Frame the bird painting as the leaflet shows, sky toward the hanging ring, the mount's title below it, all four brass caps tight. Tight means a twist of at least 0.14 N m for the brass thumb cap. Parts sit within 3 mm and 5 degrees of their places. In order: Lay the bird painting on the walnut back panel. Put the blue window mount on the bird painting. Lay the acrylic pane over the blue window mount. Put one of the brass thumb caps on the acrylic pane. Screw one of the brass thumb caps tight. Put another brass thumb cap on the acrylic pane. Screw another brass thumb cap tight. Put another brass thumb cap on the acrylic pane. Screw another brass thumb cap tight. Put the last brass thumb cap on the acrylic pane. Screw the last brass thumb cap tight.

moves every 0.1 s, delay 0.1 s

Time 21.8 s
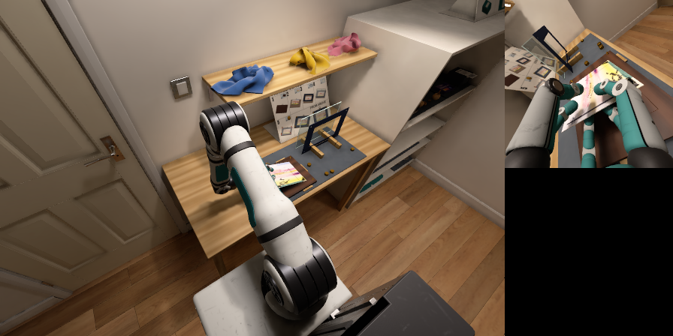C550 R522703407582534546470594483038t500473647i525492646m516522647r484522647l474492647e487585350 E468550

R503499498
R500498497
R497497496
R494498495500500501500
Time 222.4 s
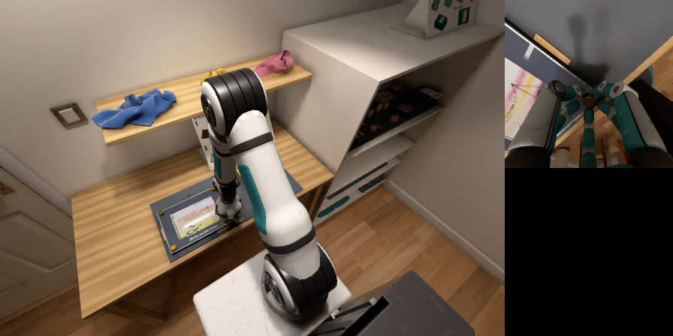C550 R479717360500600500530500405030t500477647i522493647m514518647r487519647l478493646e495557334 E468550

Rt500504500i496501500m498497500r503496500l503501500
Rt500505500i495502500m497496500r503495500l504501500
R501499500500501500500t500505500i495502500m497496500r504495499l504501500
R501499500500503500500t500505500i495502500m497496500r504495499l504501500
R501499500500508501500t500505500i494502500m497496500r502497500l504501500
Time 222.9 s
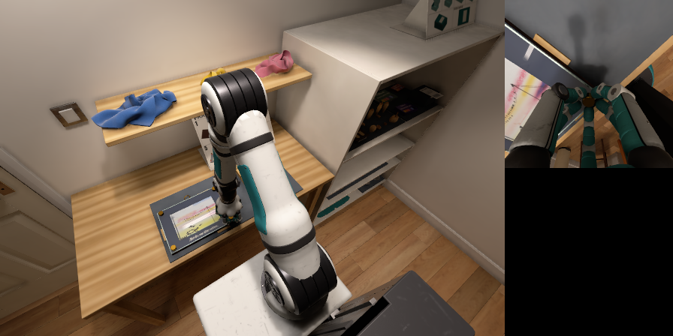C550 R479717360500600500528500404020t500482647i517495647m511515647r490514647l481494646e495557334 E468550

R501500500500517501500t500501500i496501500m497496500r500499500l504501501
R501500499500531500500t500500499i499500499m499500499r500499499l505501500
R500500499500543500500t500505498i494502497m497496497r504494497l503501498
R500501500500549500500t500508497i490504495m494493495r506490495l508502495
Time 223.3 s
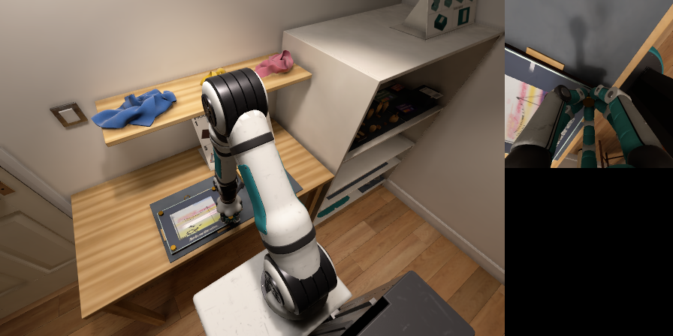C550 R479717360500600500493500400019t500483647i516494648m511514647r490515648l484495648e495557334 E468550

R501500500500551500500t500511495i485506492m491489493r508487493l511504493
R501500499500552500500i485506491m490489492r508488492l511503493
R501500499500552500500r509488492
R501500500500551500500m491490493
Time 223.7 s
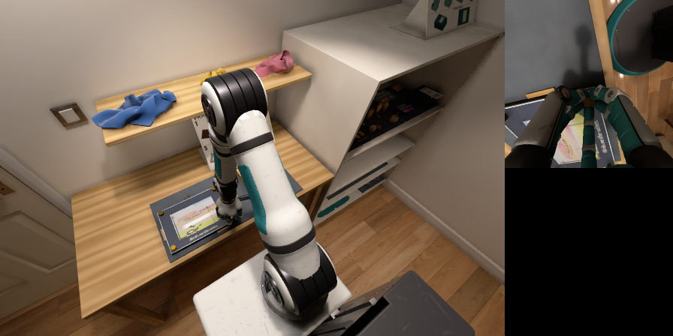C550 R479717360500600500424500435016t500485647i514495647m510512647r490513647l485495646e495557334 E468550

R500500500500551500500i486506492
R500500500500552500500
R501500500500552500500
R501500500500552500500
